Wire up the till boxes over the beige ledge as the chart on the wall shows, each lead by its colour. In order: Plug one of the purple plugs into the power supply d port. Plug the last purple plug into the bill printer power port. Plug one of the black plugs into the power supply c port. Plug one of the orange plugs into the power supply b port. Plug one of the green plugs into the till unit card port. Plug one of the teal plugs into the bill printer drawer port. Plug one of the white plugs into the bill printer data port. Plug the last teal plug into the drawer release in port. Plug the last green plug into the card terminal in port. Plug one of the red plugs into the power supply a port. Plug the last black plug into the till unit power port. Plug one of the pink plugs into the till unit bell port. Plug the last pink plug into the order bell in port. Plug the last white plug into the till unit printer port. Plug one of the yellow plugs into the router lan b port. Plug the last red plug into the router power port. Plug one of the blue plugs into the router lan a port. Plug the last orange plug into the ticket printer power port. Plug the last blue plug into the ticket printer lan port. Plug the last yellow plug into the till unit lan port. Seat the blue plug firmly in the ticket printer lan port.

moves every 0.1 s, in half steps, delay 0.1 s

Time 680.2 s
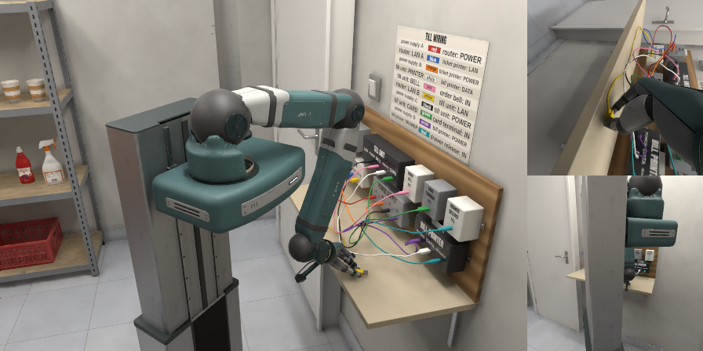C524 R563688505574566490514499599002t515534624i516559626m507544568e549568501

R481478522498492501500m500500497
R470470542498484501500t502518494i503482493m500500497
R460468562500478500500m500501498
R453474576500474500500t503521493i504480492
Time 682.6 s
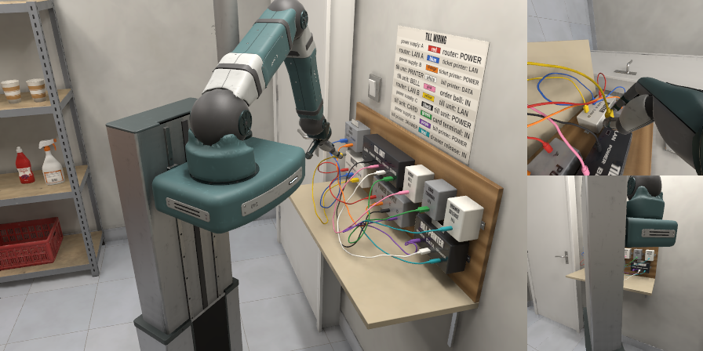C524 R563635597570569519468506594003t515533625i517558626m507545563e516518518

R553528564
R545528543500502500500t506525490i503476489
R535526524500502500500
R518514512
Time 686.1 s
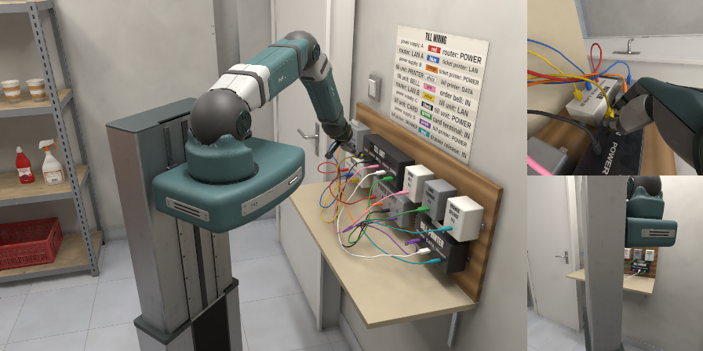C524 R582641609570570515477503597003t516533625i516558626m507545563e524537521

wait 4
R505498496503502501500t503529488i505473488m500500501
R508498494t505539480i508464480
R510498493t505540479i508463479
R512500497500502500500i508462478m500500499
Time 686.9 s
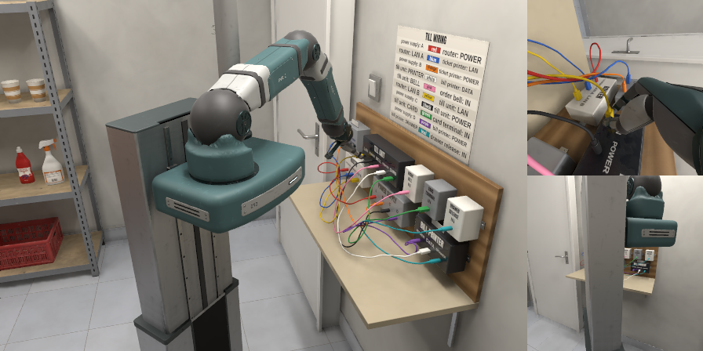C524 R582641608570570515477502597003t516534625i516558626m507545563e524537521

R512500497
R512500497
R513500499
R514500498
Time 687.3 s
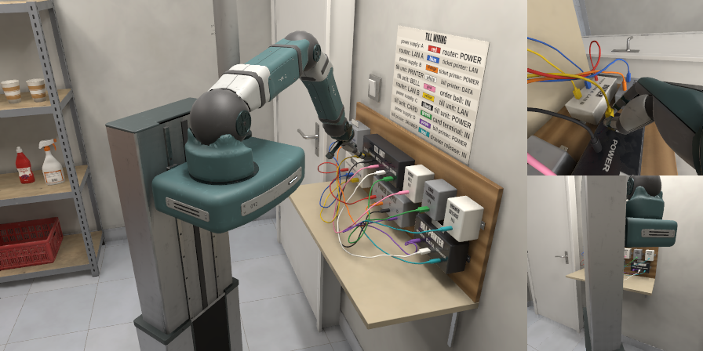C524 R583641609570570515478502598002t515534625i516558626m507545563e524537521

hold
hold
R516502497
R519502498
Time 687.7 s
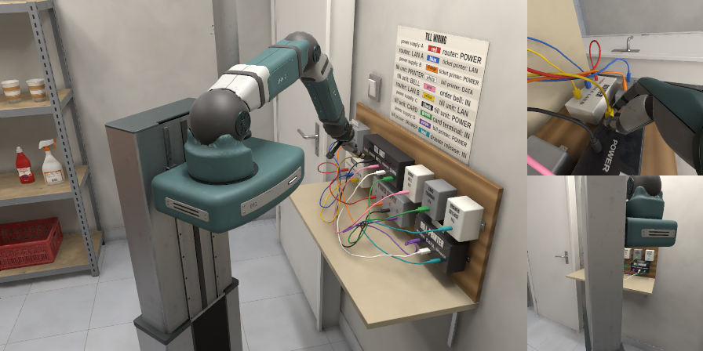C524 R584641609570570515478502598002t516534624i516558626m507545563e524538521

R521502497500502500500
R523502497
hold
hold
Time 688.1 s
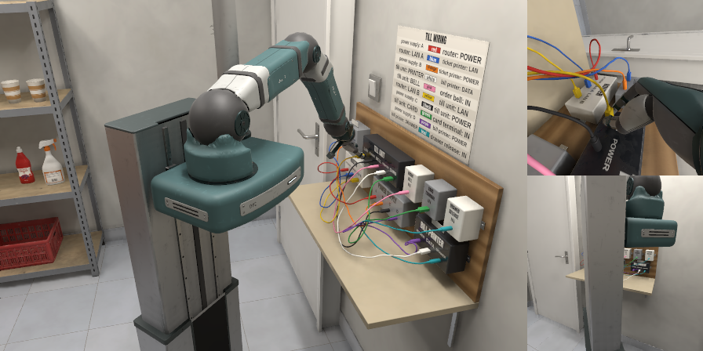C524 R584641609570570514478502598002t518535624i516559626m507545563e525538521

hold
R521502497
R523502498
R526502499499502498500
R528502499
hold
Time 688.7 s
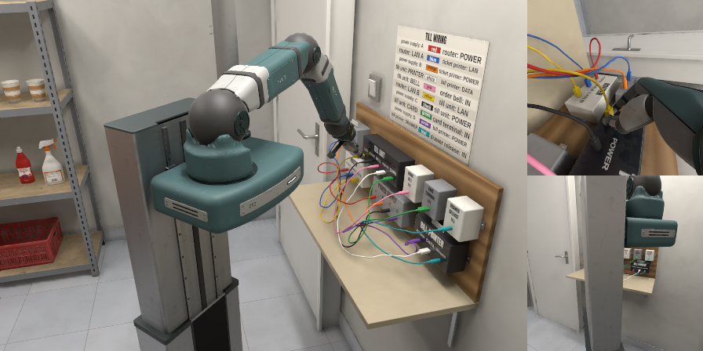C524 R585641609570570514478503598001t519536624i516559626m507545563e525538521

hold
R523504498502502499500
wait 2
R528502499
R530502500
R532502499
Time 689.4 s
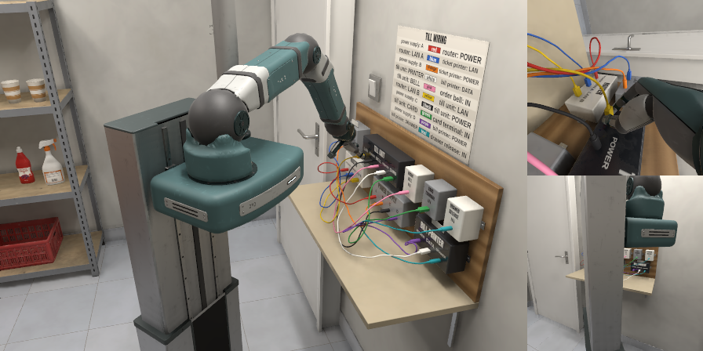C524 R585641609570570514478503598001t520536624i516559626m507545563e525539521

R532504499
R532504499
R530504500502502499500
R530504500
hold
R529504500t499528487i506468484
R517502499t499510497i501488497
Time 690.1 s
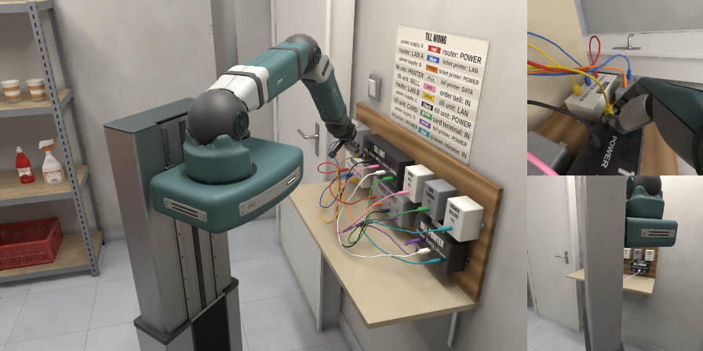C524 R586641609570570513479503598001t522537624i516560626m507545563e525539521

R506500499500500500500t500499500i500501500
R504502500t500497500i500502500
R504502500t500495500i500504499
Rt496493500i499504499m500499505
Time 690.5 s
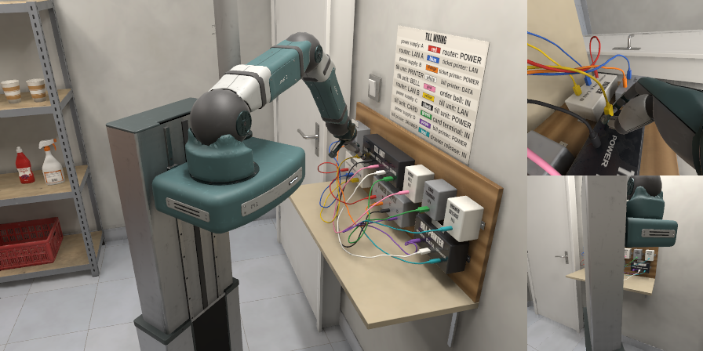C524 R586640608570570513478503598005t522534624i516563627m507545563e525538520

R500500500500500500500t495495501i499503499m500499504
R490500498t495498500i499502499m499499508
R479502496503498501500t497500500m499500505
R472502495t498500500i500499500m500500503
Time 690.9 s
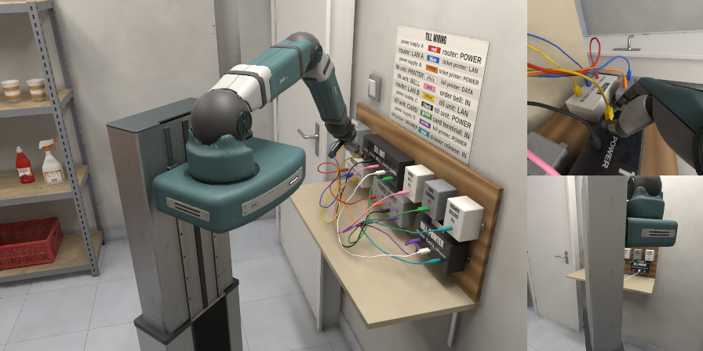C524 R584641608570570514478503597010t517529624i515566625m506543569e525537520

R473502492503498501500m500500502
R484502494i500498500m500500502
Rm500500502
Ri500499500m500500502
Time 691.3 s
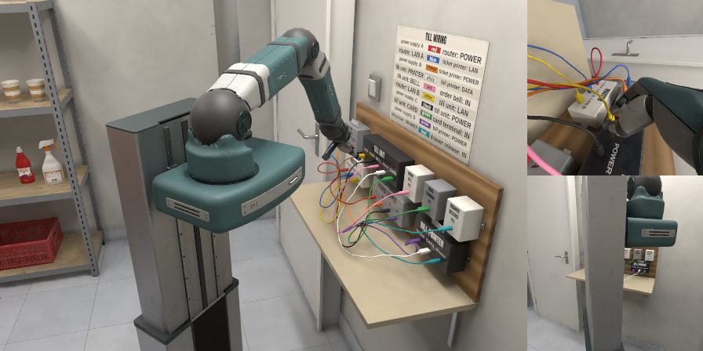C524 R580641607569570516477501597010t516529624i515565625m506543572e523535521

Rm500500502
Rt499504500i500496500
R501498497
Rt500504500i501495500
Rt500504500i500496500
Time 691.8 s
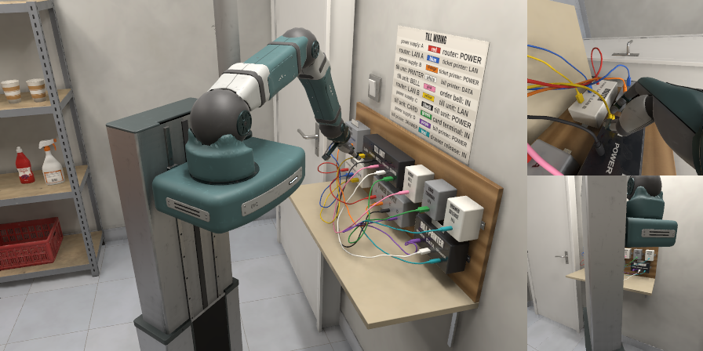C524 R580641607569570516477501597006t515532624i515562625m506543574e523535521

Rt500499500
Rt501509497i501491497m500500499
Rt502520492i503481492m500500497
Rt503528488i505475488
Rm500500497
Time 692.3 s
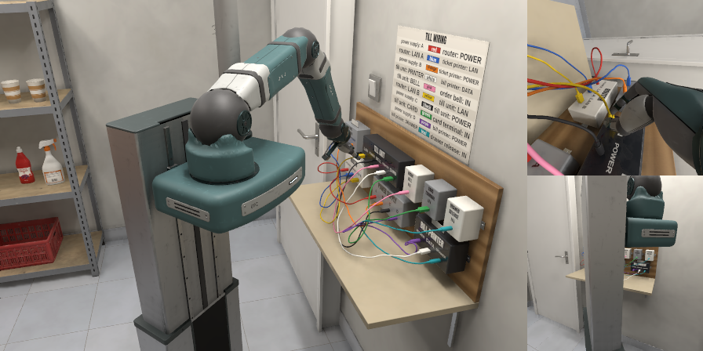C524 R580641607569570516477501597001t516534624i516558625m506543572e523535521

Rt502522491m500500497
Rt501521491i504479490m500500497
R507500501t501522491m500500497
R509500500i504478489m500500497
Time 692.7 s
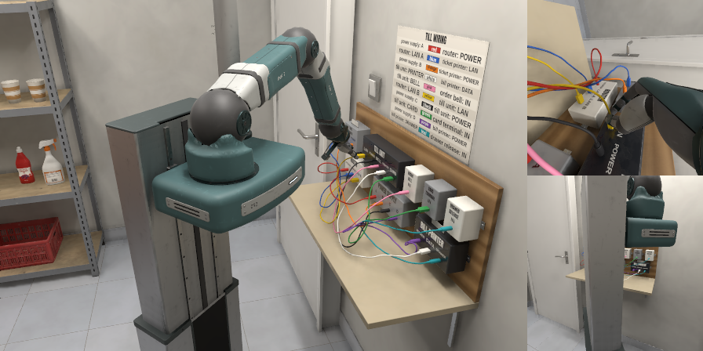C524 R579641607569570516477501597000t517540622i517555624m507543569e523535521

R513500501500502500500t501522490i504477488m500500497
R514502502
R517502503i504476488m500500497
R519502503
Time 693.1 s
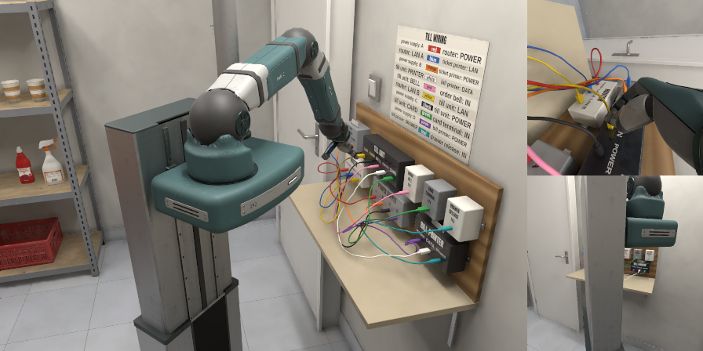C524 R579641607569571515477501597000t518541622i517555624m507544565e523535521

R521500504
R521500504t501522490m500501499
R523498503
R526500504
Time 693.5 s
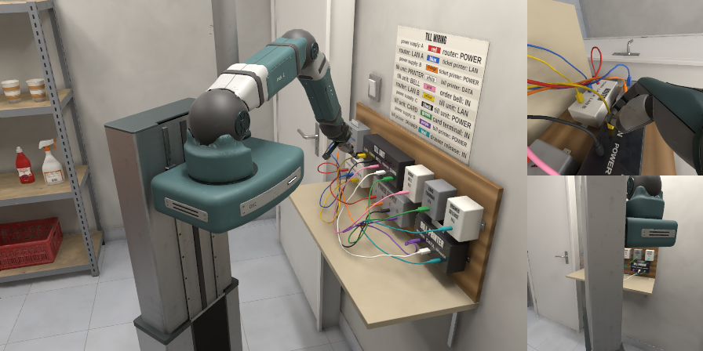C524 R580641608569571515477502597000t518540623i516555624m507544563e523536521

R526500504
hold
R526500504502502499500
hold
Rt500520491i504478490
R519500503t500517493i503481492
R511500500500500500500t500515494i503484493
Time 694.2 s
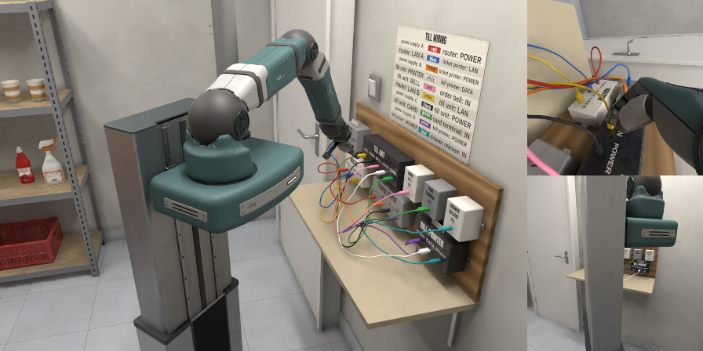C524 R580641608569571515477502597000t518540623i517555624m507545563e523536521

R501502497t498513495i500485494
R491502500500498500500t497512496i498486494
R493500499t498512496i500487495
R497500499t500512496
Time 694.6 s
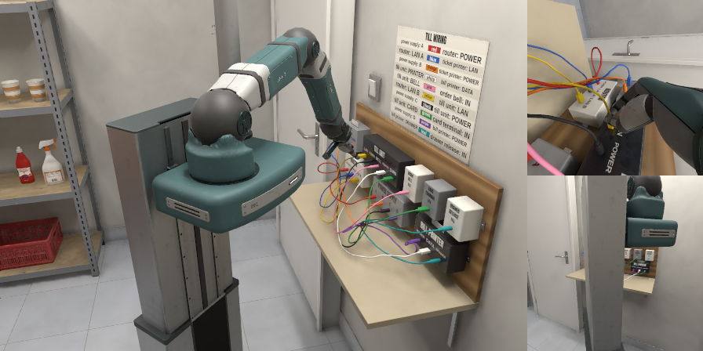C524 R580641607569571515477502597000t516539623i516555625m507545563e523535521

R497500499
Rt500511496i502488495
hold
Rt500505498i501495498m500500502
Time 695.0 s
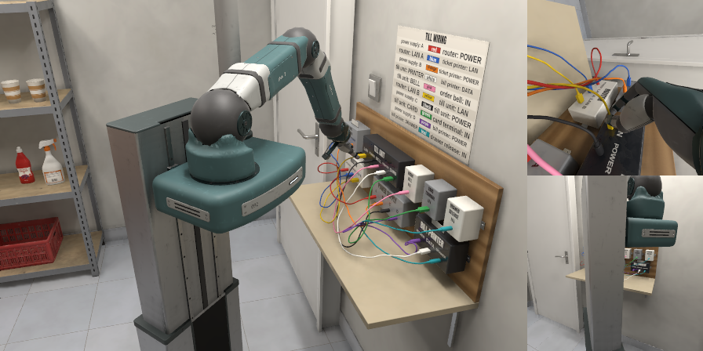C524 R580641607569571515477502597000t516539624i517555625m507545563e523535521

Rt499494500i499506500m500499507
Rt499487501i498513501
R497500499t499486501i498515501m500499508
Rt500490501i499510501
R504500498t500496500
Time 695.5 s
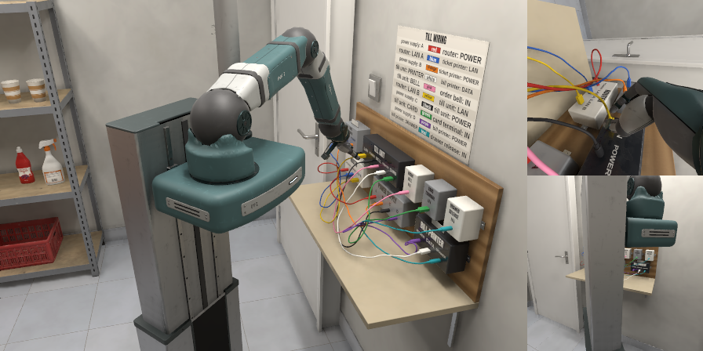C524 R579641608569571515476502597012t515528624i515566625m507543570e523535521

Rm499501502
hold
Ri500499500
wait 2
R497496497
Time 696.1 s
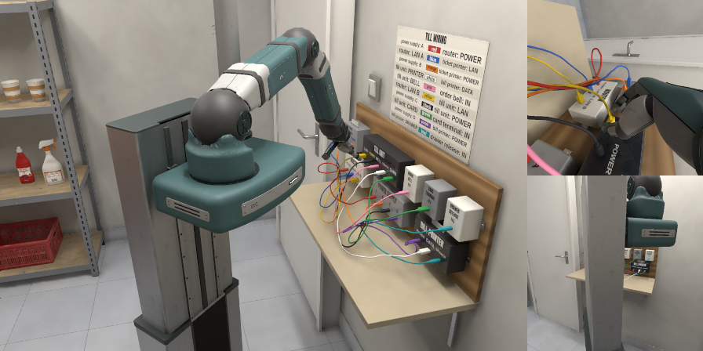C524 R579641607569571515477502597017t515524624i515569626m506544574e523535521

R484484494
R468468488501498502500
R454452470502504510500
R446442452501508517500
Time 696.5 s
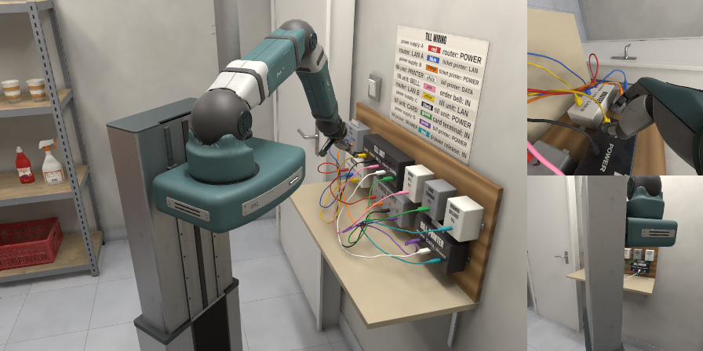C524 R575637605568572516476501597017t515524624i515569626m506544574e521530520

R444442437503512523500
R443448427502516525500
R445458420502518525500
R446464417502520525500
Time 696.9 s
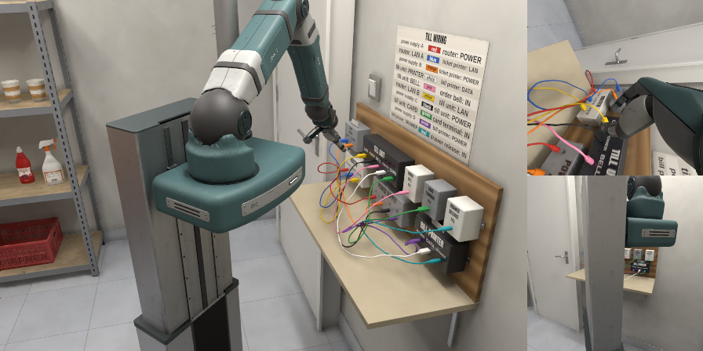C524 R561624589555583511488495599017t515524624i515569626m506544574e515507511

R447470414502520525500
R449474415500520524500
R455478424498518521500
R466482438498514516500
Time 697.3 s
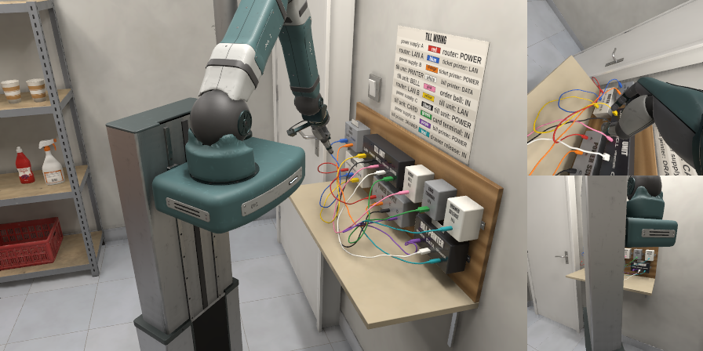C524 R550619573543590506501493600017t515524624i515569626m506544574e511497504

R482490464500508509500
R494498487500504504500
hold
hold
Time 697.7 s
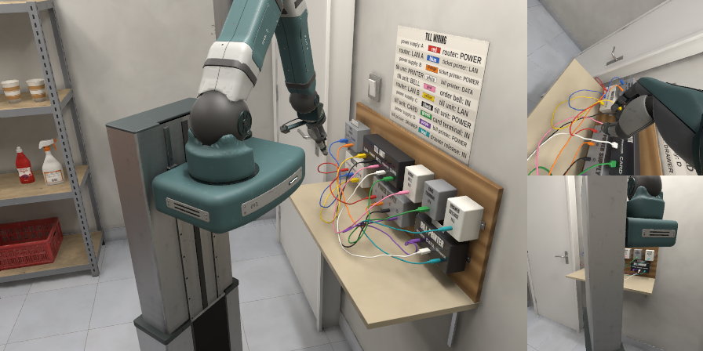C524 R546618567538592504507493600017t515524624i515569626m506544574e508492499

hold
B492500498
B479500493
B464500487
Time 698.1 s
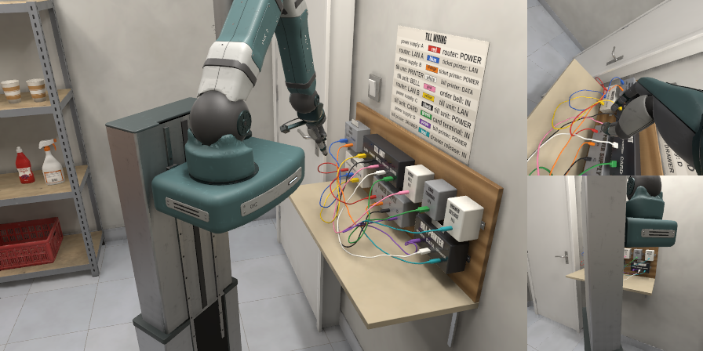C524 R545618568537593504508493599017t515524624i515569626m506544574e505492501

B453501482
B445501479
B441501479
B442501479
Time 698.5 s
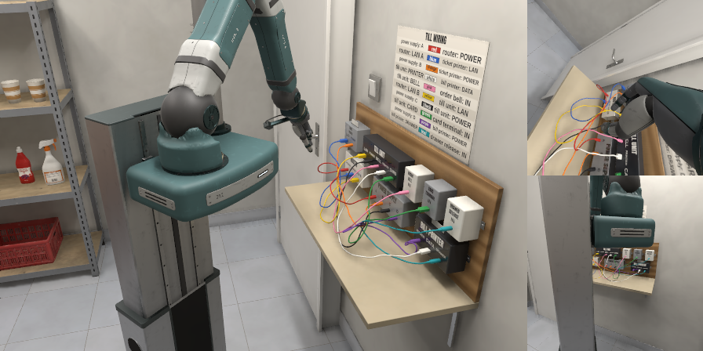C524 R534618576538593502513493599017t515524624i515569626m506544574e494492509

R500500500 B447501480
B456501484
R503500497 B468501489
B483500494
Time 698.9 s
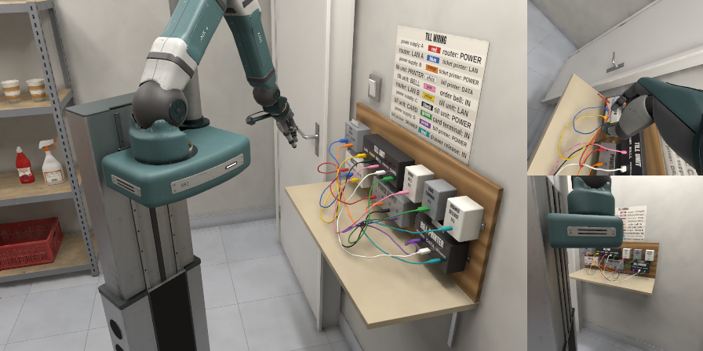C524 R524618586538592499518493598017t515524624i515569626m506544574e479492521

hold
hold
hold
hold
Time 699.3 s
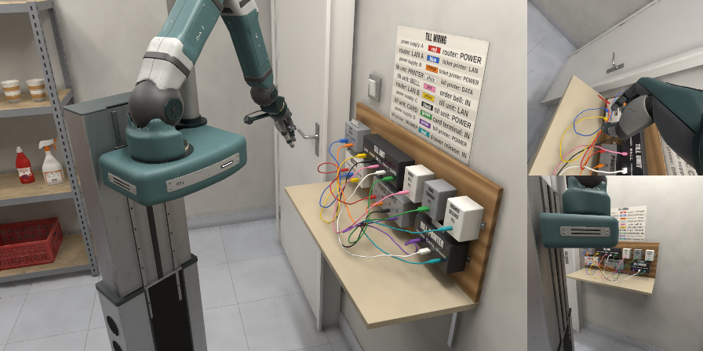C524 R523618586538593499519493598017t515524624i515569626m506544574e476492524

hold
R515504520500496496500t500505500i500495499
R533510540500492491500
R545514561499490487500t500501500i500498500
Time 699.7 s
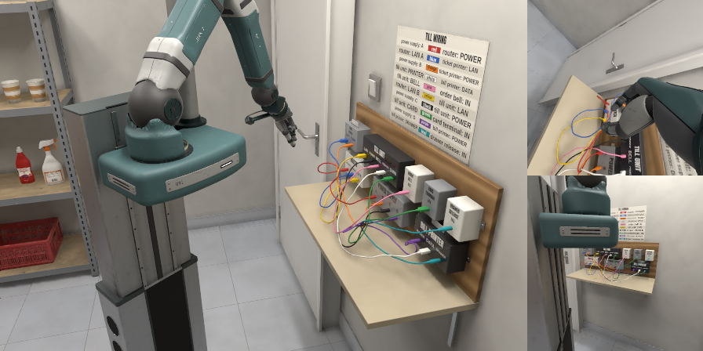C524 R525618589540592500517493598014t515526624i516567625m506544574e477493525

R549518572500488485500t501509498i501490498m500500499
R552520573499488483500t500501500i499500500m501500500
R552520573499486483500t501511497i501491497m500500498
R550520574500486480500t499497501i499504501m500500501
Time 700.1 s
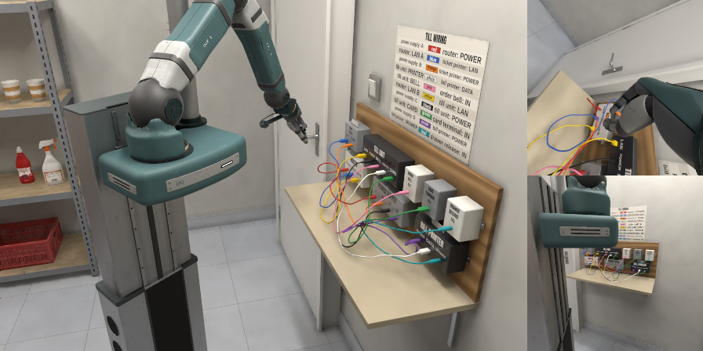C524 R536622605549587503507493599006t516532624i516562625m506544574e482503532

R550522574500486480500
R551524576499486478500
R548526575499486478500
R548528575500486476500
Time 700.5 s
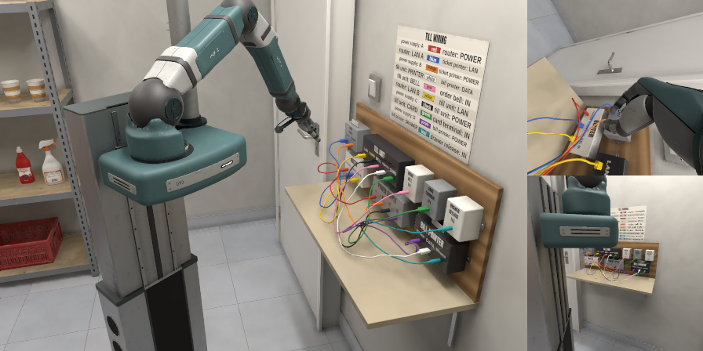C524 R548627621561579508496493600010t515530624i515564625m506544575e487516540

R548528575500484476500
R548528575498484475500
R546530574499484474500
R537530564499486474500
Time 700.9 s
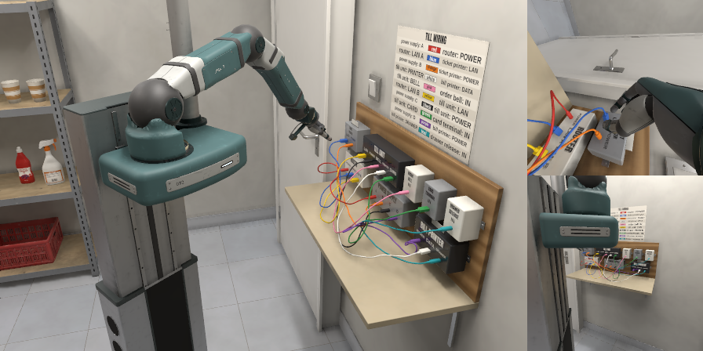C524 R559633637573567514484497599010t515529624i515564625m506544575e491535546

R530526552498488477500
R516514530500492485500
hold
hold
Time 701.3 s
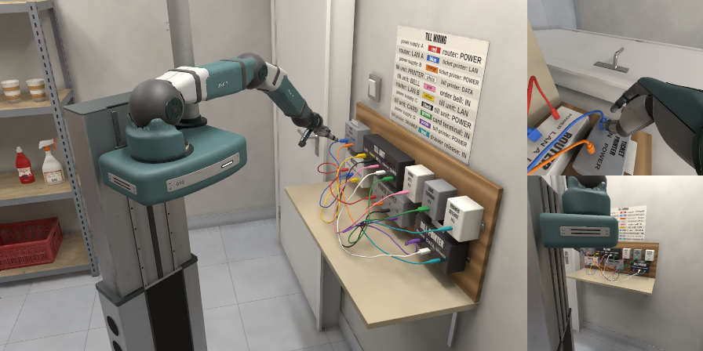C524 R565637646580557519477500597010t515529624i515564625m506544575e492553549

R498498501
hold
R501502502
R508506503
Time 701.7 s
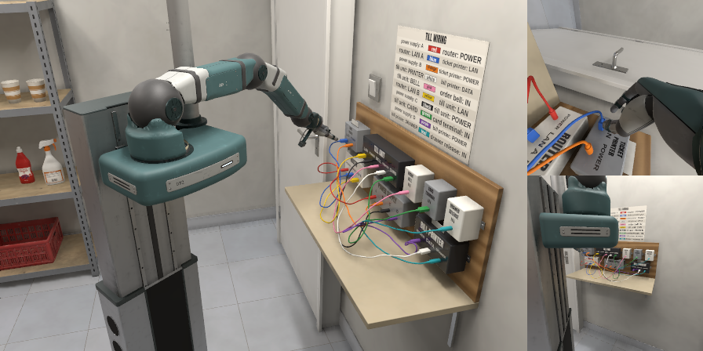C524 R565637646580557519477500597010t515529624i515564625m506544575e492553549

R517512503500502500500
R522516505
R520516506
R518512505502502499500
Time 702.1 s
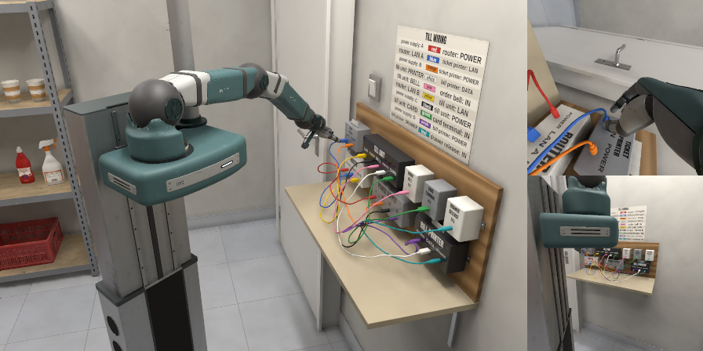C524 R569640648580557518478500597010t515529624i515564625m506544575e492559548

R512508503
R507504501
hold
R500500500
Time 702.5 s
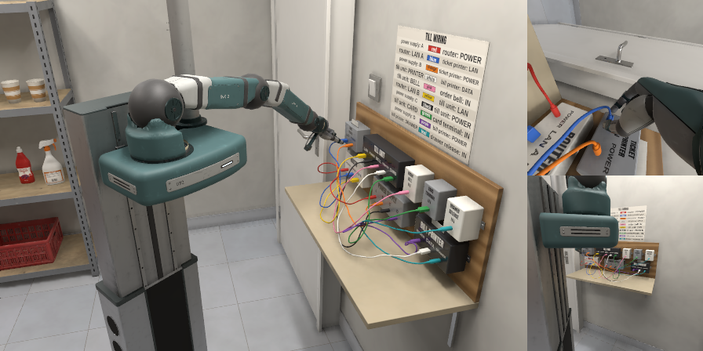C524 R571641648580557518479500598010t515529624i515564625m506544575e493567547

hold
Rt500506500i500495500
R499500498
Rt500503500i500495500
Rt501499500i501495500
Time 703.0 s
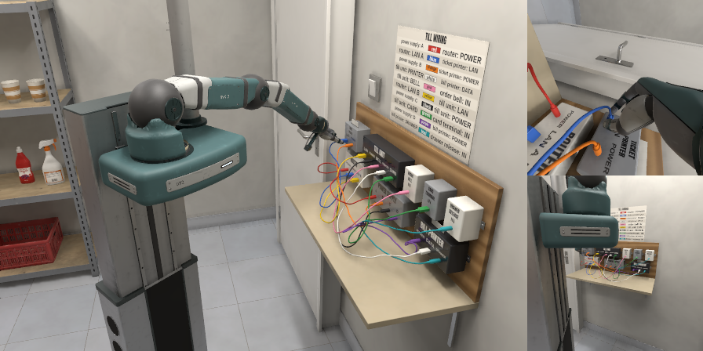C524 R571641648580557518479500598006t515532625i515561626m506544575e493567547

R500500500t501507498i501494498m500500499
Rt502518494i503485494m500500497
Rt503528489i504477489
Rt503530488i504475488m500500497
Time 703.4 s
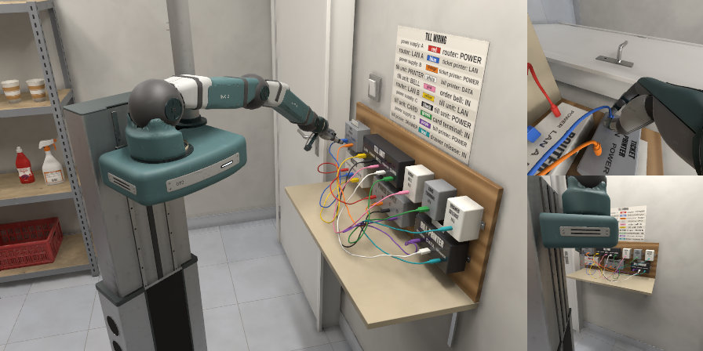C524 R571642648580557518479500598001t515534624i517556625m506544573e493567547

Rt502524490i503480490m500500497
Rt501523490i502479490m500500497
Rt502524489i503478489m500500497
R505500502m500500497
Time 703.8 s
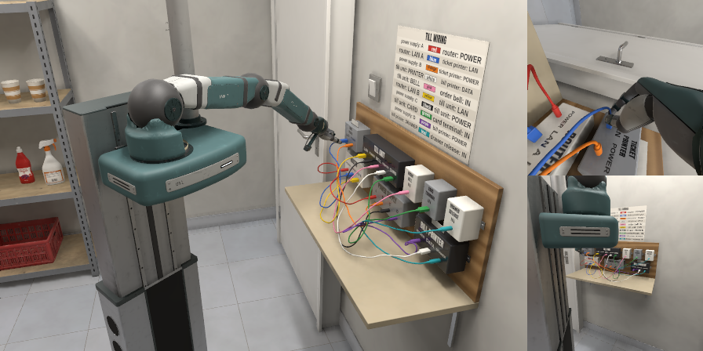C524 R571642648580557518479500598000t516539623i517554624m506544569e493566548

R510500502
R512498503t502524489i504477488m500500497
R516498502
R519498503500502500500m500500497
